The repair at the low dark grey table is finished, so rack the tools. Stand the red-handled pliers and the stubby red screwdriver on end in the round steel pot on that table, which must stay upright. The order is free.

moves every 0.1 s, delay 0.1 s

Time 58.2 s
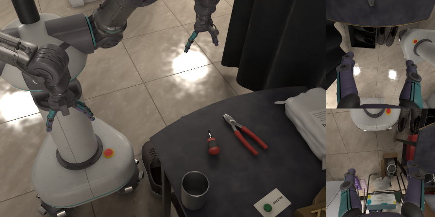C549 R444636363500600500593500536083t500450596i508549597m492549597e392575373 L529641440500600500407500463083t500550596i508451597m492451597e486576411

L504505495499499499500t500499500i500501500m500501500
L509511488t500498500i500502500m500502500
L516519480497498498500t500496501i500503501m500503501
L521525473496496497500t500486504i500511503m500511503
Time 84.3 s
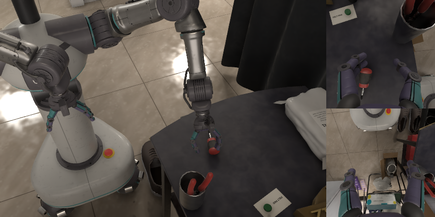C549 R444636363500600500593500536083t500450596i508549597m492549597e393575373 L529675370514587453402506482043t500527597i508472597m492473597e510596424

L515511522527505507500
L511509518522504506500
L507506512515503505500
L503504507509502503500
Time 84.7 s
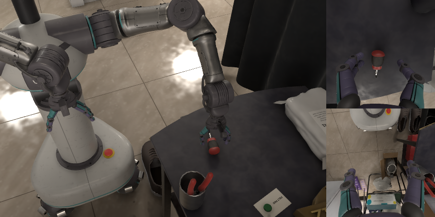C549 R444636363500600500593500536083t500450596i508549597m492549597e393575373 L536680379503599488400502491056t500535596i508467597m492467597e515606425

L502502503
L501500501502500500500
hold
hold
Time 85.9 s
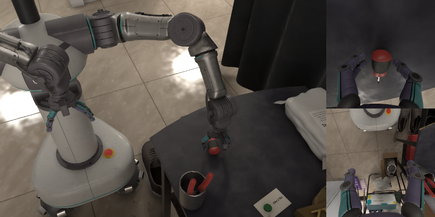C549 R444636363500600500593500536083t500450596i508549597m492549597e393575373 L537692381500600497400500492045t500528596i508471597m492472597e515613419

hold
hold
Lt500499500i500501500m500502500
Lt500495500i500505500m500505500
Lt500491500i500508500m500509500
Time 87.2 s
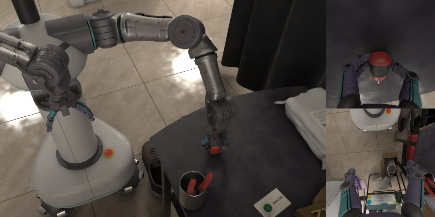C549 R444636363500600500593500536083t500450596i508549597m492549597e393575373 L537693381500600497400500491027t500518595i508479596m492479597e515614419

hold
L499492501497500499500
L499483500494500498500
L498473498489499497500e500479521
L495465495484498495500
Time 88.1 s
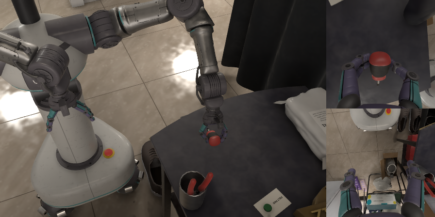C549 R444636363500600500593500536083t500450596i508549597m492549597e393575373 L534675377511592463401506486027t500518595i508479596m492480597e514601434

L487480485480498495500e467456453
L487481484480498496500e463466446
L489481482480498495500
L489481479478498493500
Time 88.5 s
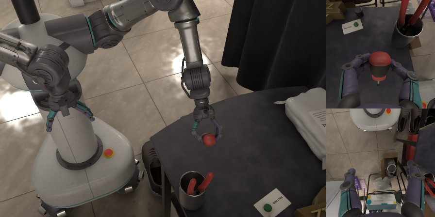C549 R444636363500600500593500536083t500450596i508549597m492549597e393575373 L528666370519576438402509481027t500518595i508479596m492480597e502585419

L487482477476498492500
L486484476475497493500
L486485475475497493500
L485487473476497493500
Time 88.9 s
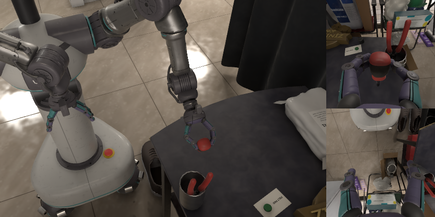C549 R444636363500600500593500536083t500450596i508549597m492549597e393575373 L523658360528547416404511474027t500518595i508479596m492480597e496585409

L486488474477497493500
L489491479481498494500
L492494484486499496500
L495496490491499498500
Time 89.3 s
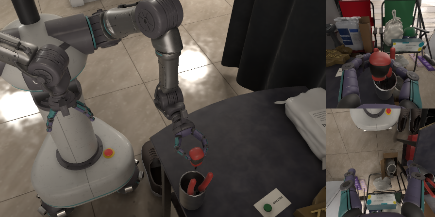C549 R444636363500600500593500536083t500450596i508549597m492549597e393575373 L517652349535514407406510466027t500518595i508479596m492480596e497592402

L497498495496500499500
L498499498498500499500
L499499499
hold
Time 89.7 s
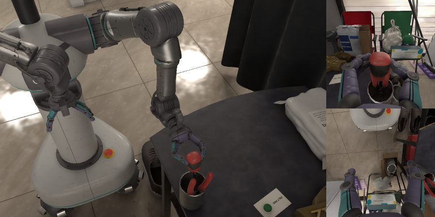C549 R444636363500600500593500536083t500450596i508549597m492549597e393575373 L515651346536505407407509464027t500518595i508479596m492480596e497595400

hold
L500509501t500467478m500533482
L500520501
L500528500499501499500
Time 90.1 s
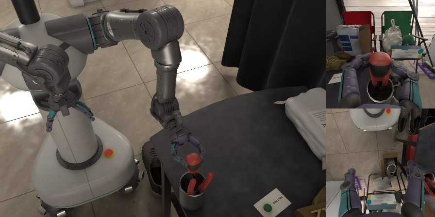C549 R444636363500600500593500536083t500450596i508549597m492549597e393575373 L515654346536505407407509464027t500518595i508479596m492480596e497597399

L500532500e508533492
L500529501e510530498
L500523501e510526502
L500519500e509522504
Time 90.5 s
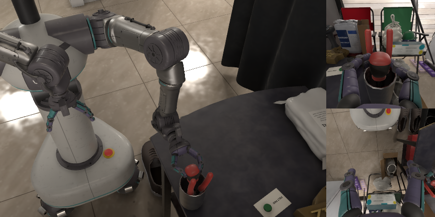C549 R444636363500600500593500536083t500450596i508549597m492549597e393575373 L515667346535503407407510465027t500518595i508479596m492480596e501609396

L500515500e508516506
L500508500e504510503
Le502503502
hold
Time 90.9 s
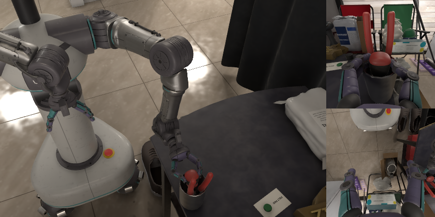C549 R444636363500600500593500536083t500450596i508549597m492549597e393575373 L515672346535504407407510465027t500518595i508479596m492480596e504617398

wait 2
Lt500473486i500526490m500527489
Lt500490497i500510498m500510498
Lt500501500i500500501m500500501
Li500499500m500499500
L500500500
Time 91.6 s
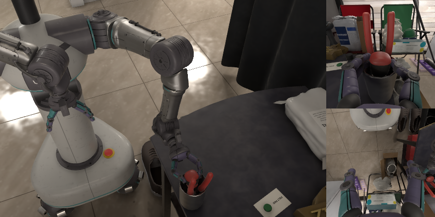C549 R444636363500600500593500536083t500450596i508549597m492549597e392575373 L515672346535504407407510465031t500521595i508478597m492478597e504617398

Lt500500499i500499499m500499499
Lt500502500i500498500m500498500
Lt500503500i500497500m500497500
Li500498500m500498500
Lt500503501
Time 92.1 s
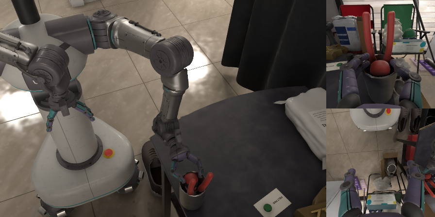C549 R444636363500600500593500536083t500450596i508549597m492549597e393575373 L515672346535504407407510465035t500522595i508476597m492476597e504617398

L499499501t500503501
L497498506t500506501i500496500m500496500
L495495514t500502500i500499500m500499500
L492488522t500504500i500496500m500496500
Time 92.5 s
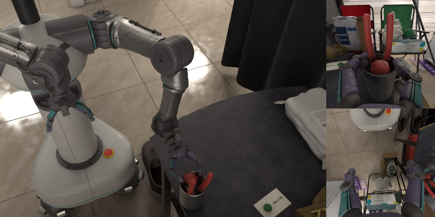C549 R444636363500600500593500536083t500450596i508549597m492549597e393575373 L515672348535504407407510465043t500528596i508473597m492473597e504616398

L489480527t500501500i500499500m500498500
L490468524t500505500i500495500m500495500
L493459518t500502500i500499500m500499500
L495460513t500504500i500496500m500496500
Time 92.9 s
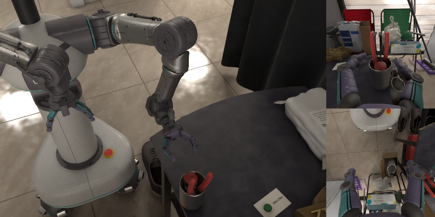C549 R444636363500600500593500536083t500450596i508549597m492549597e393575373 L511661358535504407407510465049t500531596i508470597m492470597e506607404

L496468509t500501500i500499500m500499500
L498481505t500504500i500495500m500495500
L499492502t500507500i500493500m500493500
Lt500510500i500490500m500490500
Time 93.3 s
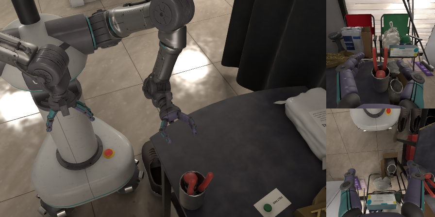C549 R444636363500600500593500536083t500450596i508549597m492549597e393575373 L509649361535504407407510465056t500534596i508467597m492467597e504594411

Lt500511500i500489500m500489500
Lt500511500i500489500m500489500
hold
Lt500504500
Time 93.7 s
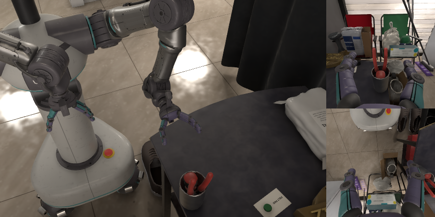C549 R444636363500600500593500536083t500450596i508549597m492549597e393575373 L509649361535504407407510465083t500548596i508453597m492453597e504593412

Li500499500
hold
hold
hold
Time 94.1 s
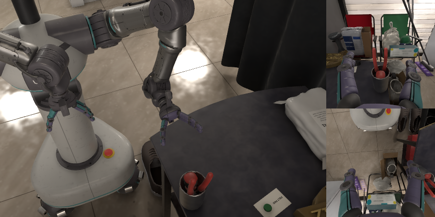C549 R444636363500600500593500536083t500450596i508549597m492549597e393575373 L509649361535504407407510465083t500550596i508451597m492451597e504593412

hold
hold
hold
hold
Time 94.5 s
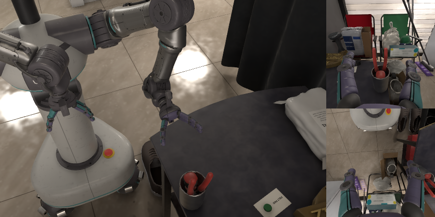C549 R444636363500600500593500536083t500450596i508549597m492549597e393575373 L509649361535504407407510465083t500550596i508451597m492451597e504593412

done
